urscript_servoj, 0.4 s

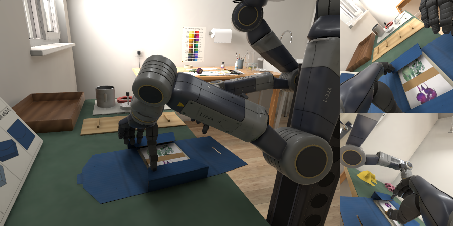R joints 21 -40 -18 116 81 -63 -101, 289 38 82, 39 66 -64, 33 55 77, 40, tips 15 19 125, 21 74 125, 4 74 125, -12 75 122, -27 77 109. L joints 23 25 -28 92 46 -95 -57, 462 105 38, 1 -1 -100, -28 96 -1, 96, tips 15 19 118, 21 -114 119, 4 -115 120, -13 -116 116, -28 -113 96. Torso joints 568. Base. Camera 476 591 317, -15 -93 -33, -99 15 2
servoj([0.3614, -0.6903, -0.3207, 2.0294, 1.4091, -1.0975, -1.7694]) # right
rq_move(148) # right
set_thumb([0.015, 0.019, 0.125]) # right
set_index([0.021, 0.074, 0.125]) # right
set_middle([0.004, 0.074, 0.125]) # right
set_ring([-0.012, 0.075, 0.122]) # right
set_little([-0.027, 0.077, 0.109]) # right
servoj([0.3942, 0.4293, -0.4823, 1.5989, 0.8056, -1.6509, -1.0026]) # left
rq_move(0) # left
set_thumb([0.015, 0.019, 0.118]) # left
set_index([0.021, -0.114, 0.119]) # left
set_middle([0.004, -0.115, 0.120]) # left
set_ring([-0.013, -0.116, 0.116]) # left
set_little([-0.028, -0.113, 0.096]) # left
set_torso([0.568])
set_base([0.000, 0.000, 0.0000])

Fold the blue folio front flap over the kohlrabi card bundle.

servoj([0.2525, -0.9318, -0.2329, 1.9922, 1.5736, -1.0836, -2.0937]) # right
servoj([0.3931, 0.4308, -0.4824, 1.5953, 0.8058, -1.6496, -1.0030]) # left
set_thumb([0.015, 0.017, 0.119]) # left
set_index([0.021, -0.113, 0.120]) # left
set_middle([0.004, -0.114, 0.120]) # left
set_base([0.000, 0.000, -0.0001])
